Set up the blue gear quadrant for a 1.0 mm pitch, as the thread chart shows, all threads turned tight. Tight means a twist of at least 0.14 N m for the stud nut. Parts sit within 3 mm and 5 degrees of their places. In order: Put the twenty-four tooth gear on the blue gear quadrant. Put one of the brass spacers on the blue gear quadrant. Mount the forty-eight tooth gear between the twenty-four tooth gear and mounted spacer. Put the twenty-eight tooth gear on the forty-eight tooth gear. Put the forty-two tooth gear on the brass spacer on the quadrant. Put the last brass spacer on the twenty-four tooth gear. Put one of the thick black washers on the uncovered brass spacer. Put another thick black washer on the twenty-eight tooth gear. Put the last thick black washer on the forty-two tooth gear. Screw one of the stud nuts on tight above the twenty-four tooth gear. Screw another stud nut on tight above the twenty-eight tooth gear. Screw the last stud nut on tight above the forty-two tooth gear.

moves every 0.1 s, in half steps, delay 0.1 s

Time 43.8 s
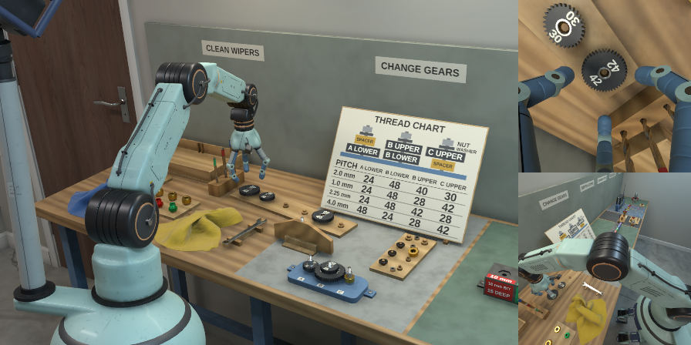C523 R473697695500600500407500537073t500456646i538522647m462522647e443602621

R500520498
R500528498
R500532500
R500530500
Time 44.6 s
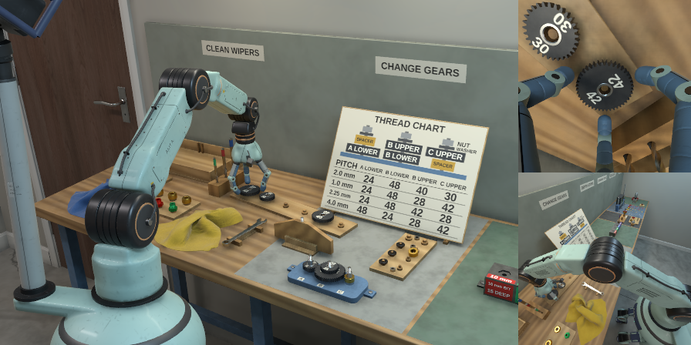C523 R473708695500600500407500537071t500457646i538522647m462522647e444606623

R500504500t500505500i496498500
Rt500499500i500501500m505497500
R500500500500498500500t500503499i496497499m504498499
Rt500511498i487492497m511493497
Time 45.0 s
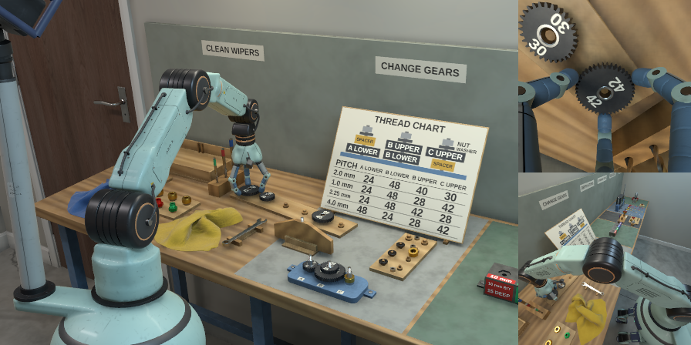C523 R473708695500600500407500537063t500460646i535521647m467519647e444606623

Rt500517496i479487494m518490494
Rt500519495i477487492m521488492
Ri479487492
Rt500517495
R500492500
R500480500
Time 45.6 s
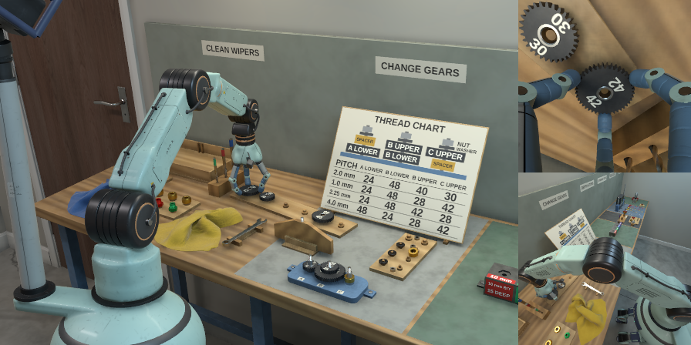C523 R473707695500600500407500537055t500467645i532517646m468517646e444606623

R500466498500498500500
R500452498500496500500
R504438491500494500500
R509428483500494500500i479491493m521491493
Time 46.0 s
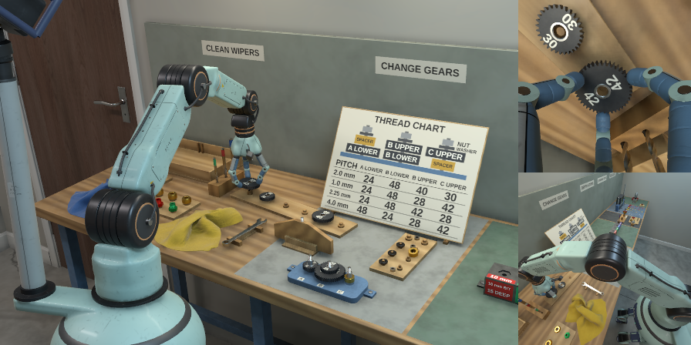C523 R474698694500600500406500534055t500467646i533516646m468516646e443601620

R514432472500494500500
R518444463
R524454452500498500500
R528466442
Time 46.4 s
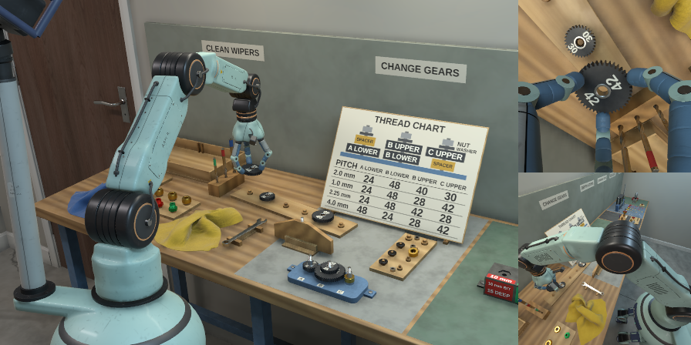C523 R478685686500600501405500531039t500472644i523512643m476514644e443592612

R532480431t500511497i487493496m515491495
R538490420t500488504i514508506m486508506
R544496411
R530500439
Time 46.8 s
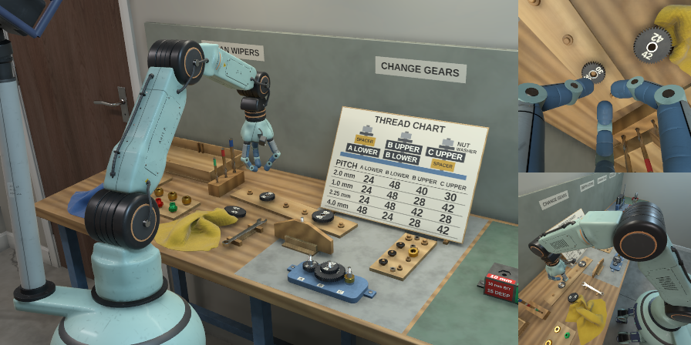C523 R486682669500600501405500531039t500470645i523513645m477513645e444583602

hold
R500502500
R500500502
hold
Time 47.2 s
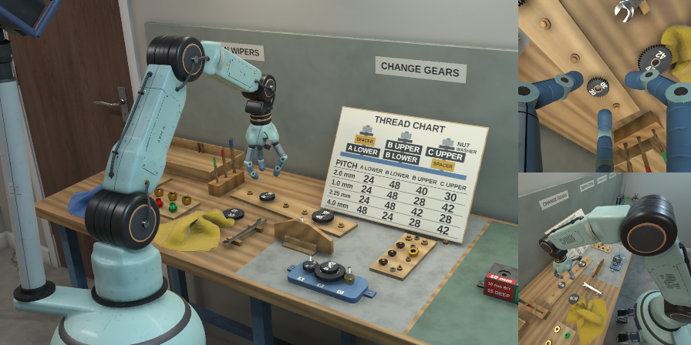C523 R487682666500600500405500531052t500466646i529517646m471517647e444582600

R498500500t500491500i508505500m492504500
R490502498t500490500i509505500m491505500
R478502498
R462506497500498500500
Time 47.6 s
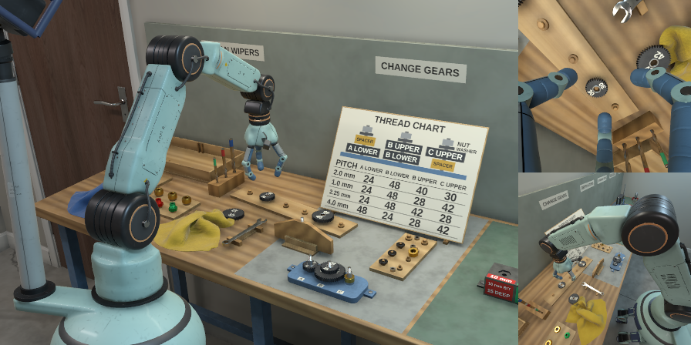C523 R485682666500600500405500531069t500457646i536521646m464521647e443581600

R448512494i502501500
R440524492500498500500
R438536492
R442546493
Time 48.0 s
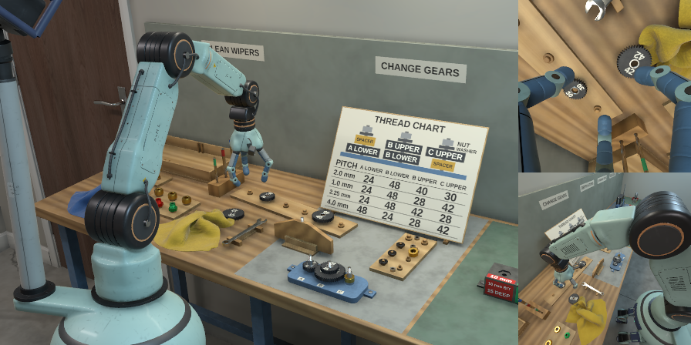C523 R472688664501600500405500530072t500456646i538522646m462522647e438578599

R448554494500502502500
R460556496
R470548496500502500500
R482532498
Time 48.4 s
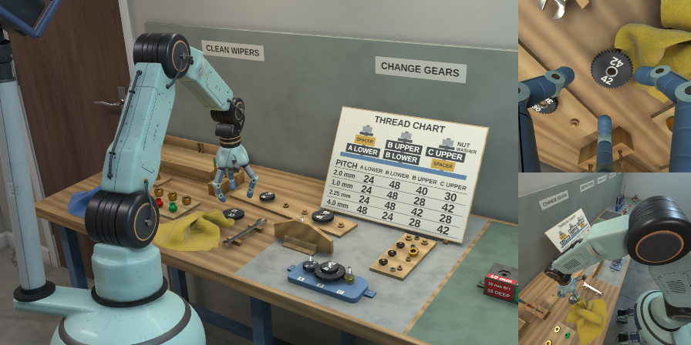C523 R463699663500600500405500531072t500456646i538522646m462522647e436580602

R490520498
hold
hold
hold
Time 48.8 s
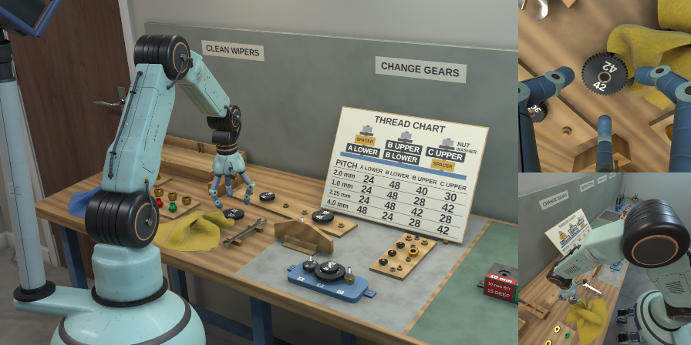C523 R462702663500600500405500531072t500456646i538522646m462522647e436581603

hold
R500508502500500502500
R500518502499500504500
R500526502497500504500
R500528502497500506500
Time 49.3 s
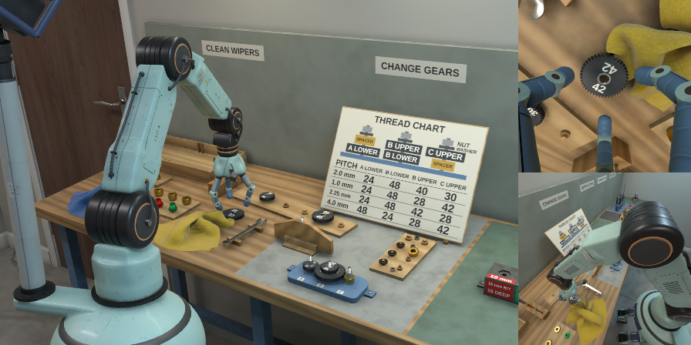C523 R462705663498600499405499531072t500456646i538522646m462522647e437583606

R500528500
R500528500
R500522500
R500518500500502500500t500506500i495498500m504497500
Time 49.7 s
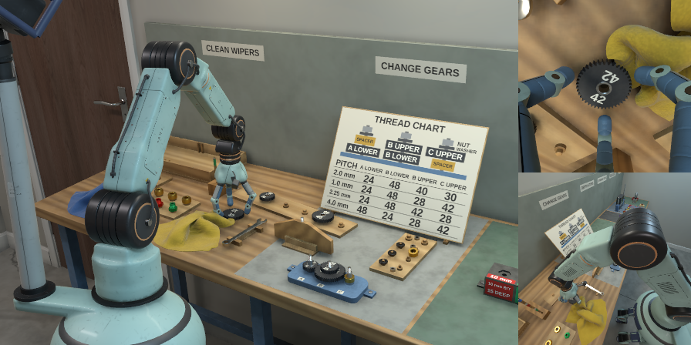C523 R462711664496600498405497531072t500456646i538521646m462522647e439586609

R500510500t500510500i491496500
R500504500t500504500i496498500m504498500
Rt500499500i499500500m504498500
R500500500t500503499i495497499m505497499
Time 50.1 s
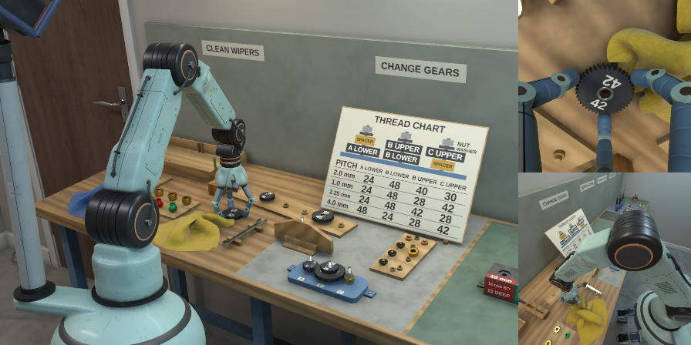C523 R462712664496600498405497532064t500461646i534520647m465520647e439587609

Rt500511498i487492497m513493497
Rt500518496i479488493m520489493
Rt500518495i478487492m522488492
Rt500518495i478487492
hold
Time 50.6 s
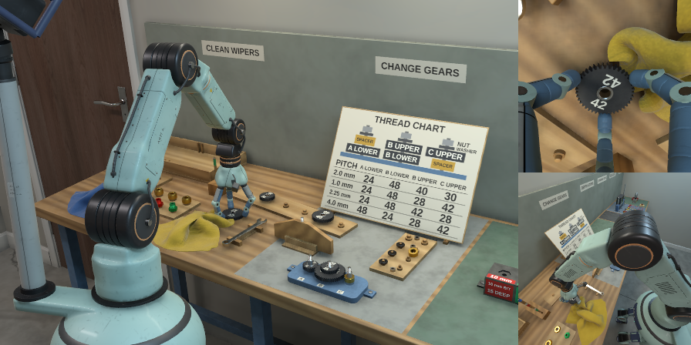C523 R462712664496600498405497532059t500463646i532519646m467519646e439587609

hold
Rt500514496i482490495m518489494
Rt500512497i482490494m517490495
hold
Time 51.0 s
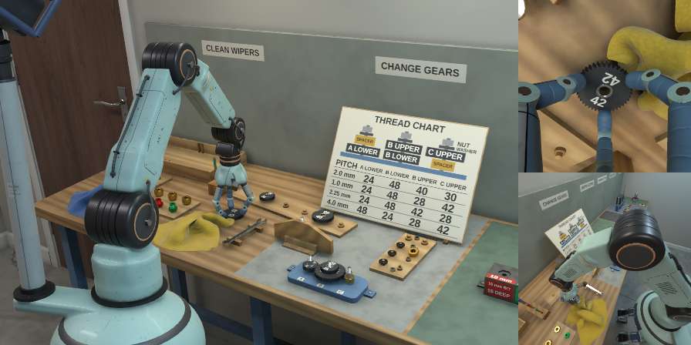C523 R462711664496600498405497532050t500469645i529517646m471517645e439587609

R500506500t500509498i485492495m515492496
R500500500t500499500i495497499m505497499
R500498500t500490501i506503500m494503500
Rt500487501i509506501m491505501
Rt500486501i510507501m489507501
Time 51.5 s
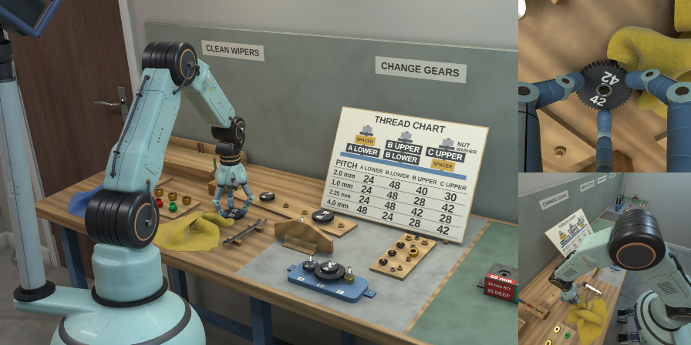C523 R462710664496600498405497532060t500461646i532518646m467518646e439586609

Rt500493501i506504501m494504501
Rt500498500
Rt500501500
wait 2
R500504500
R500508500502502498500
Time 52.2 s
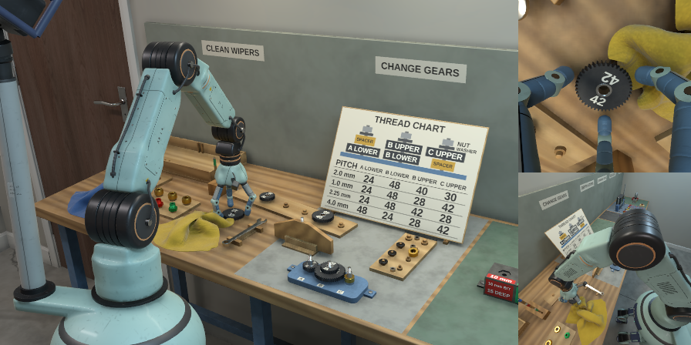C523 R462711664496600498405497532073t500455647i538522647m461522647e439586609

R500510500
R500508500t500506500i495497500m505497500
R500506500t500511500m509495500
Rt500505500m505497500
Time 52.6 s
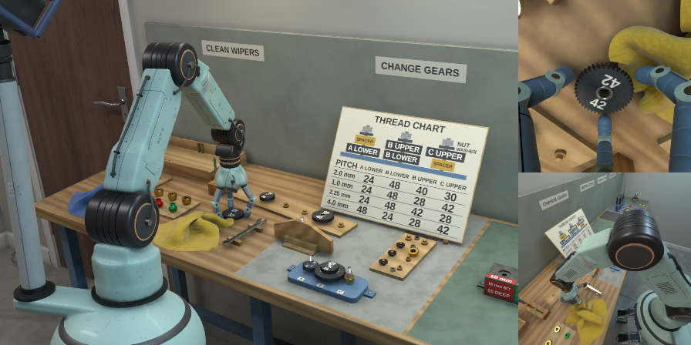C523 R462712664497600499406497533069t500458647i538522647m463521647e439587609

Rt500499500i495497500m505497500
Rm500499500
Ri495497500
hold
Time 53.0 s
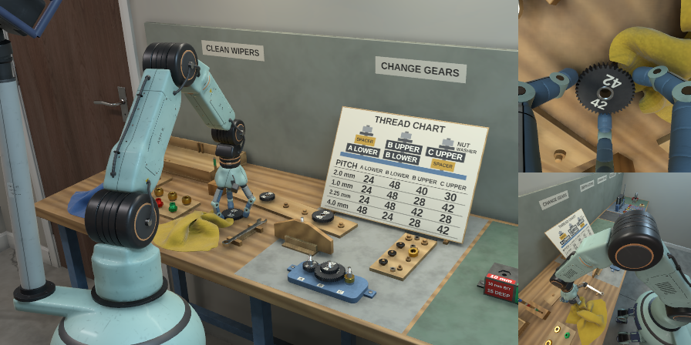C523 R462712664496600499406497533065t500459647i536520647m466519647e439587609

R502504500500500498500i495497500
Ri495497500
hold
Ri495497500
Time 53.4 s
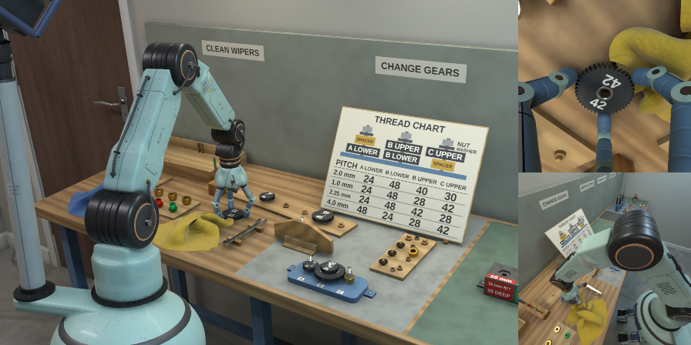C523 R462712664497600499406497533065t500459647i535520647m466519647e439587609

hold
Rt500503500i496498499m504498499
R500502500t500506499i492495498m509496498
R500498500t500510498i487493496m513493496
R500492500t500510497i486492496m513493496
R500484500t500510498
R500478500
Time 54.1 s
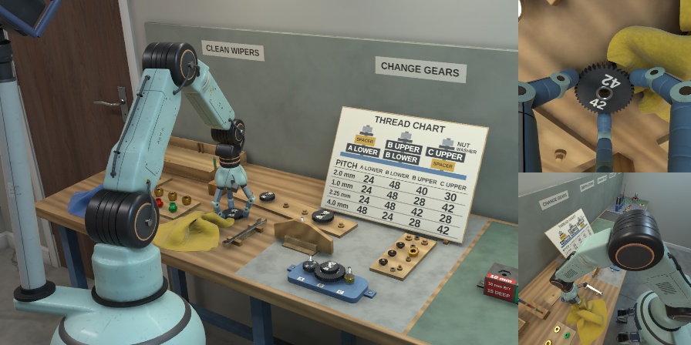C523 R462711664497600499406498533061t500461646i533519646m467518647e438586608

R500474500
R500468500
R500470500
R500480500
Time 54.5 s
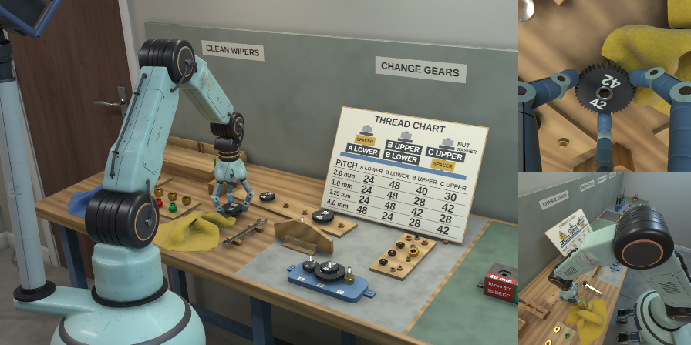C523 R462705664497600499406498533061t500461647i533519646m467518647e437583605

R502490500
hold
hold
hold
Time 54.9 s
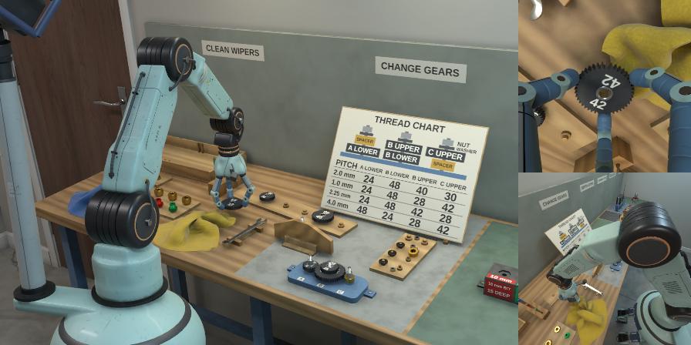C523 R462704664497600499406498533061t500461647i533519646m467518647e437583605

R498490500
R500478500
R500466498500498500500
R503456496500496500500
